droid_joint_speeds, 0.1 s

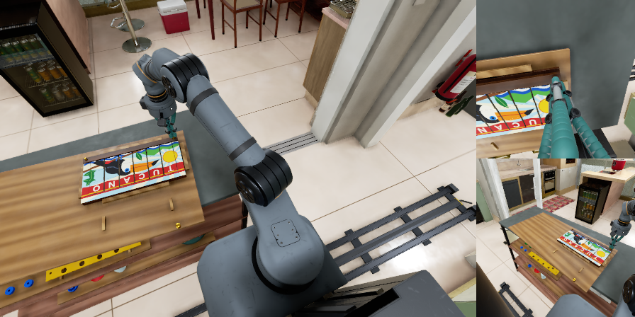R joints 4 -24 57 63 -19 70 -30, 670 152 65, 1 0 -100, 50 -86 0, 3. Torso joints 825. Base. Camera 5 140 767, 52 -22 -82, -39 -92 0

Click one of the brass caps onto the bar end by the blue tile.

[-0.05, 0.07, 0.16, -0.14, 0.00, 0.00, -0.02, 0.98, -0.001, 0.000, 0.000, 0.00]
